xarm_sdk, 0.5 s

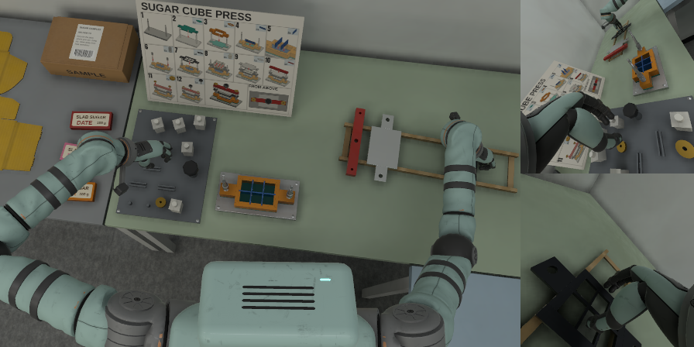R 514 -539 16, 0 0 -100, -15 -99 0, 54, tips 13 6 105, 18 72 106, 4 73 105. L 438 289 144, 0 0 -100, -58 82 0, 24, tips 13 -21 104, 19 -58 105, 5 -57 105. Base. Camera 83 21 1234, 29 1 -96, 4 -100 0
right.set_servo_cartesian([514.1, -538.7, 16.0, -179.9, 0.0, -8.5])
right.set_gripper_position(567)
right.move_thumb(12.6, 6.2, 104.8)
right.move_index(17.5, 72.3, 105.6)
right.move_middle(3.7, 72.9, 105.2)
left.set_servo_cartesian([438.3, 288.9, 143.7, 179.9, 0.2, -144.7])
left.set_gripper_position(251)
left.move_thumb(12.6, -21.3, 104.1)
left.move_index(19.5, -58.1, 105.3)
left.move_middle(5.4, -57.3, 105.1)
base.move(0.0, 0.0, 0.0)

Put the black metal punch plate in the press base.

right.set_servo_cartesian([514.3, -538.9, 16.2, -179.9, -0.1, -8.5])
right.set_gripper_position(437)
right.move_thumb(12.7, 12.4, 104.8)
right.move_index(17.5, 66.2, 105.6)
right.move_middle(3.7, 64.6, 105.3)
left.set_servo_cartesian([438.1, 288.9, 143.7, 179.9, 0.2, -144.7])
left.set_gripper_position(256)
left.move_thumb(12.7, -20.6, 104.0)
left.move_index(19.5, -57.4, 105.3)
left.move_middle(5.5, -57.2, 105.1)
base.move(0.2, -0.2, 0.0)
